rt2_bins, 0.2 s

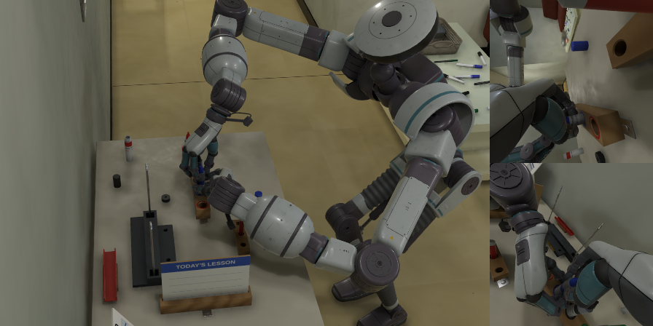R 744 -59 120, 0 1 -100, 97 23 0, 16, tips 21 39 153, 34 74 155, 9 75 154. L 743 -53 72, 43 -74 -52, 87 50 0, 16, tips 20 -39 153, 34 -76 154, 10 -75 155. Base. Camera 1306 1384 1384, -35 -70 -62, -91 41 4

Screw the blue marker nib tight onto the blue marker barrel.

0 128 128 128 128 128 56 254 128 129 128 128 127 128 128 128 128 128 128 128 128 128 128 252 128 128 128 128 128 128 128 128 128 128 128 128
